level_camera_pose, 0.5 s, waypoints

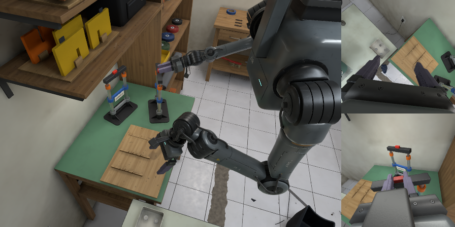R -20 743 1051, -95 30 -12, -12 0 99, 29. L -13 715 445, -43 90 -3, -31 -11 94, 94. Base. Camera 1088, 4 73 69, 100 -5 0
R495686513405530488488500599029 L497679361457590497469489594094 B500500500

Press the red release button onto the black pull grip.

R495687513405529488488501599044
